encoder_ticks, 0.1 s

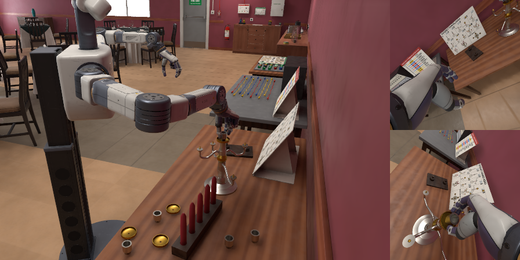R joints 86 58 -91 104 81 -49 9, 573 -207 260, 1 0 -100, 77 64 0, 35, tips 14 21 124, 24 71 125, 6 72 125, -10 41 65, -22 39 58. L joints 39 105 -33 120 106 -53 -4, 430 400 373, 0 0 -100, -91 42 0, 55, tips 15 -12 125, 24 -82 125, 6 -82 126, -10 -40 66, -21 -39 59. Torso joints 723. Base. Camera 223 -1291 769, 19 90 -40, 98 -20 2
3028,2708,1007,3235,2970,1490,2153,35,14,21,124,24,71,125,6,72,125,-10,41,65,-22,39,58,2486,3238,1678,3413,3253,1442,1997,55,15,-12,125,24,-82,125,6,-82,126,-10,-40,66,-21,-39,59,723,0,0,2048

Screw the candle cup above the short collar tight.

3028,2708,1009,3233,2977,1490,2144,36,14,22,124,24,71,125,6,71,125,-10,41,66,-21,39,59,2486,3238,1678,3413,3253,1441,1997,55,15,-12,125,24,-82,125,6,-82,126,-10,-40,66,-22,-39,59,723,0,0,2048
